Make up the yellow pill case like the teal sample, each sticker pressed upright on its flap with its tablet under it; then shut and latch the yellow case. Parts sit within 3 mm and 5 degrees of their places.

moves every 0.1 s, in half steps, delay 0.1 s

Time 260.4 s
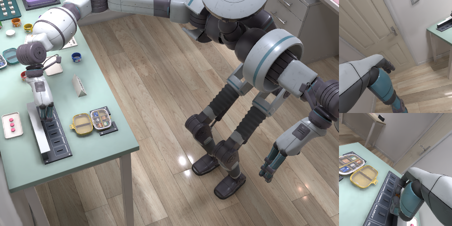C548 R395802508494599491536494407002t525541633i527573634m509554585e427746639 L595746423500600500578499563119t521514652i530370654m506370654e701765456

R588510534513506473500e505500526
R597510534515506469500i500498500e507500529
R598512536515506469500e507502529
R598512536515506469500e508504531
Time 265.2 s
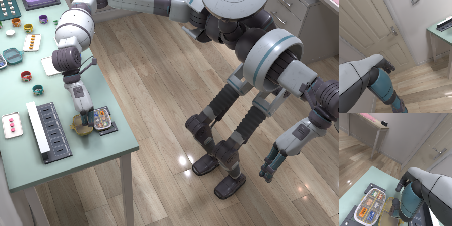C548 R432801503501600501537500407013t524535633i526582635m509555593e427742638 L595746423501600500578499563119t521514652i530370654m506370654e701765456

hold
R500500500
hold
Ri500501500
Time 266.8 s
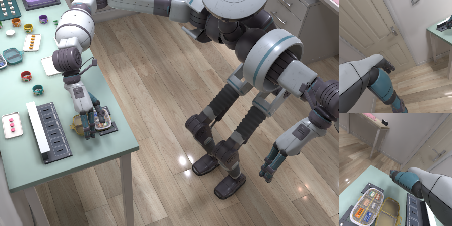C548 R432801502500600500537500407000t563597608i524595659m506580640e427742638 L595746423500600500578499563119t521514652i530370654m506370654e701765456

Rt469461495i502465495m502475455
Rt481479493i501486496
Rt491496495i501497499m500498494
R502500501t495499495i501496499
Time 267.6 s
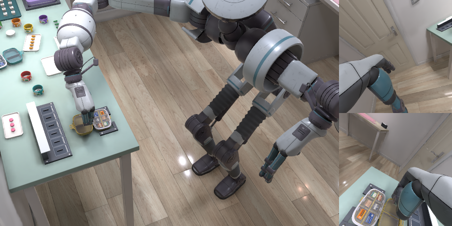C548 R434802504503600492537491408000t530554600i526561654m508554593e428745644 L595746423500600501578499563119t521514652i530370654m506370654e701765456

R525516523476500489500
R525516523476500489500
R520516520478500490500
R516518517482500491500e515518537
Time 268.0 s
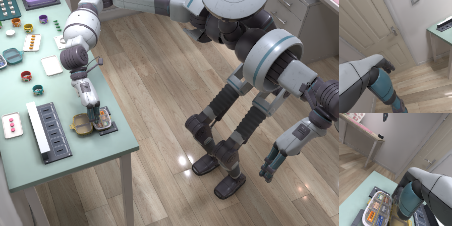C548 R439804508509597476536474410000t529555600i526561654m508554593e432752655 L595746423500600501578499563119t521514652i530370654m506370654e701765456

R510520509e509514521
R503522503496500499500e504508509
R502526499
R500524500
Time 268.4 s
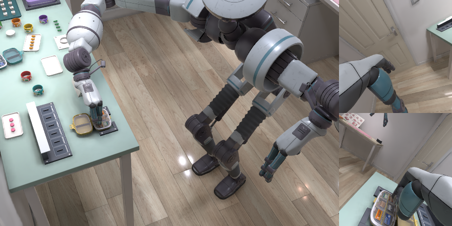C548 R441809509511595471535469412000t529555600i526561654m508554593e433754658 L595746423500600500578499563119t521514652i530370654m506370654e701765456

R500516500
hold
Ri500498499
hold
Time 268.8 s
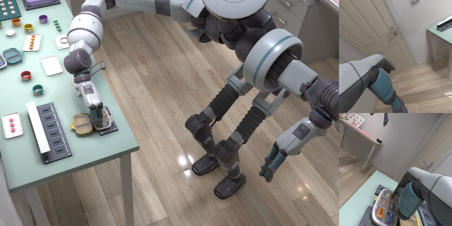C548 R441810509511595471535469412000t529555600i526561654m508554593e433755658 L596746423500600500578499563119t521514652i530370654m506370654e701765456

hold
R497494503i500497499
R494482509i500495498
R488480522i500497499
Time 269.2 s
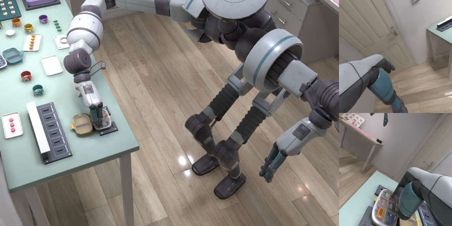C548 R440809510511595471535469412000t529555600i526559653m508554593e434754659 L595746423500600500578499563119t521514652i530370654m506370654e701765456

R483490535i500500501
R483502533i500500501
R488512524i500502501
R494520509i500501500
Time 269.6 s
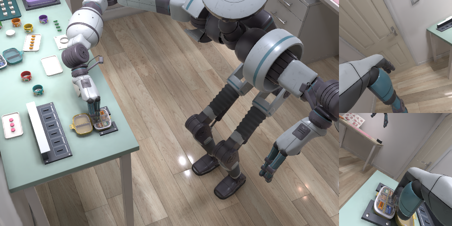C548 R438808515511595471535469412000t529555600i526558653m508554593e435754663 L595746423500600500578499563119t521514652i530370654m506370654e701765456

R495520503
R500514500i500499500
hold
hold
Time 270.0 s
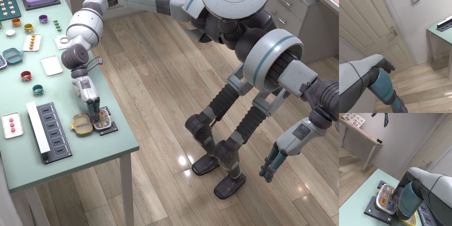C548 R437810516511595471535469412000t529555600i526560654m508554593e436755664 L596746423500600500578499563119t521514652i530370654m506370654e701765456

hold
R499494502
R498482508e501484504
R492480521
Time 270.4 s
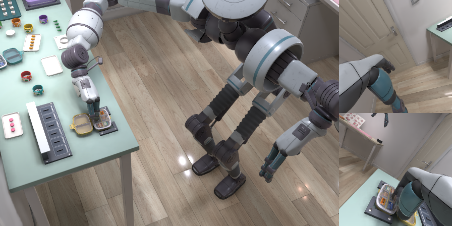C548 R437809517511595471535469412000t529555600i526560654m508554593e436754665 L595746423501600500578499563119t521514652i530370654m506370654e701765456

R486488536
R488504536
R491514525
R496520509
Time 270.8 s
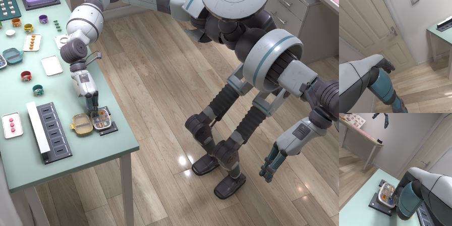C548 R435808523511595471535469412000t529555600i526560654m508554593e439754670 L595746423500600500578499563119t521514652i530370654m506370654e701765456

R498518501
R500512500
hold
hold
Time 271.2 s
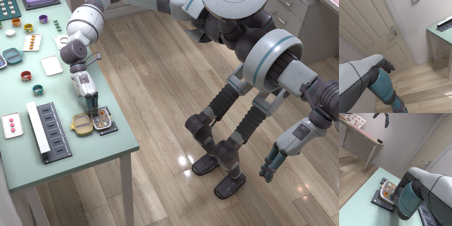C548 R434810523511595471535469412000t529555600i526560654m508554593e439754670 L596746423500600500578499563119t521514652i530370654m506370654e701765456

Ri500499500
R502506499
R508494502i499500500
R515480504i499500500
R526482511i499500500
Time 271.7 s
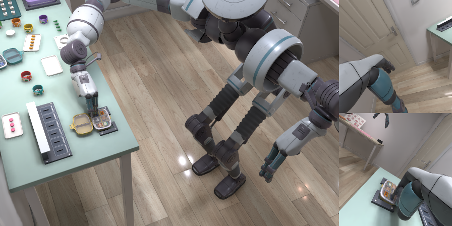C548 R435809524511595471535469412000t529555600i526560654m508554593e439754671 L595746423501600500578499563119t521514652i530370654m506370654e701765456

R535498516i500499500
R526516511
R512524503
R500518500
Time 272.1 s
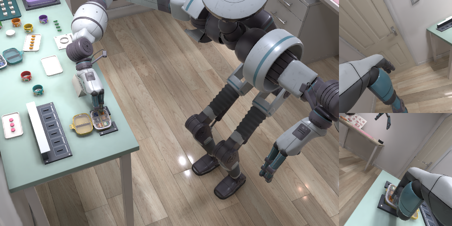C548 R441809526511595471535469412000t529555600i526560654m508554593e440754673 L596746423500600500578499563119t521514652i530370654m506370654e701765456

hold
Ri500499500
hold
R499506498
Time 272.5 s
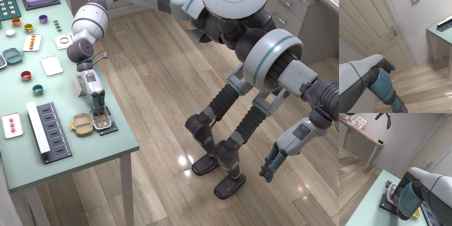C548 R441810526511595471535469412000t529555600i526560654m508554593e441754674 L596746423500600500578499563119t521514652i530370654m506370654e701765456

R501494496e497490495
R502482492
R508480477
R513490466i500501500
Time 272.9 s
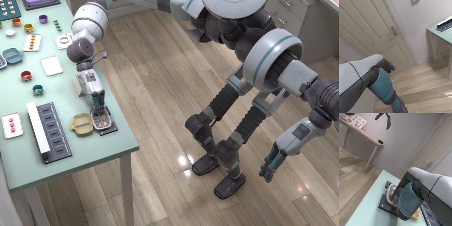C548 R441808525511595471535469412000t529554600i526559654m508554593e440753672 L595746423501600500578499563119t521514652i530370654m506370654e701765456

R513502466
R508512479
R504520491
R501520498
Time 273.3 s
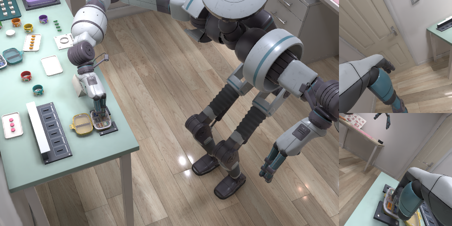C548 R443809519511595472535469412000t529554600i526560654m508554593e438754668 L595746423501600500578499563119t521514652i530370654m506370654e701765456

hold
hold
Ri500501501
hold
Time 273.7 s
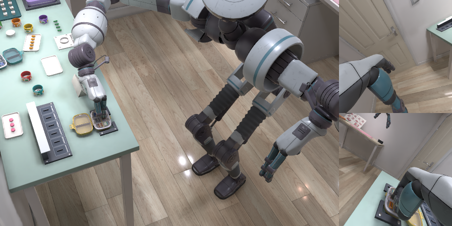C548 R443810519511595471535469412000t529554600i526559653m508554593e438754668 L595746423500600500578499563119t521514652i530370654m506370654e701765456

hold
R501494498i500499500
R502482492
R511480476e489492479
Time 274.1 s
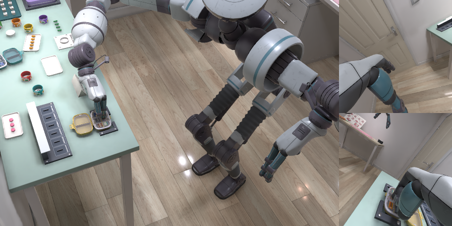C548 R443809519511595471535469412000t529555600i526561654m508554593e437754667 L595746423500600500578499563119t521514652i530370654m506370654e701765456

R516490463e484492467
R516504465
R509512475
R505518489
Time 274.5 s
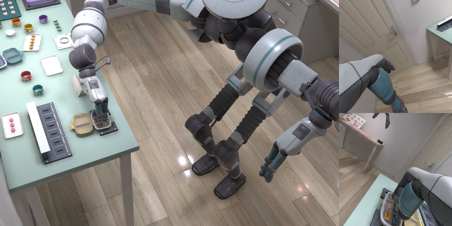C548 R446808512511595472535469412000t529555600i526560654m508554593e435754661 L595746423500600500578499563119t521514652i530370654m506370654e701765456

R501518496
R499514502
hold
hold
